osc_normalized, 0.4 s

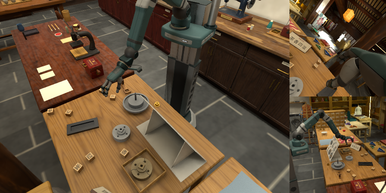R 730 6 296, 39 0 -92, 92 -2 39, 71, tips 15 4 124, 21 90 125, 5 89 125. Base. Camera 1170 599 958, -55 -46 -70, -63 78 -1

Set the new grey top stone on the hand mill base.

[0.010, -0.117, -0.523, 0.008, 0.201, -0.041, -0.47, 0.000, 0.000, 0.000, 0.000, 0.000, 0.000, 0.000, 0.000, 0.000, 0.000, 0.000, 0.000]
